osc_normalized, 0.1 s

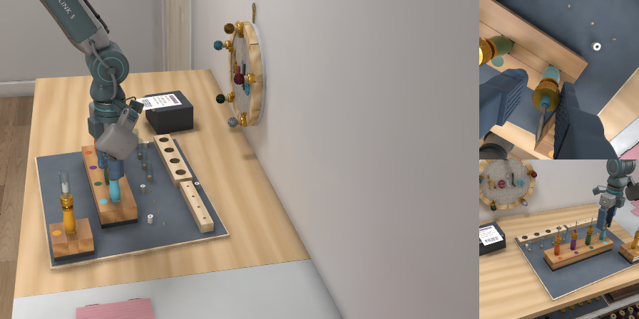R 500 125 132, 0 -1 -100, 50 -86 1, 33. Base. Camera 625 -1000 822, 11 86 -51, 99 -10 4

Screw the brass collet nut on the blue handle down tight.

[0.013, -0.004, 0.000, -0.013, -0.003, 0.112, 0.14, 0.000, 0.000, 0.000]
